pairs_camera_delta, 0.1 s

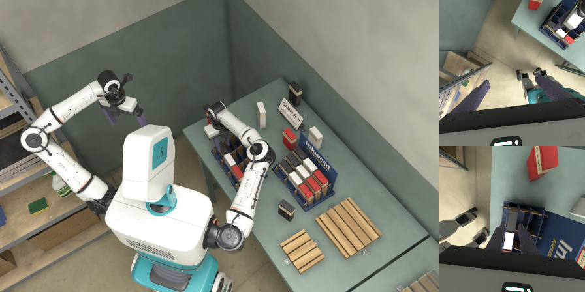R 15 -4 1898, 9 53 84, 87 -45 19, 37. L -346 -77 1627, 8 53 84, 94 24 -24, 128. Base. Camera 1716, -8 -53 -84

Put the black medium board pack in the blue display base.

R: position x=+26 y=+18 z=-30 rotation rx=-0.2 ry=-1.1 rz=-1.7 | L: position x=+0 y=+0 z=+0
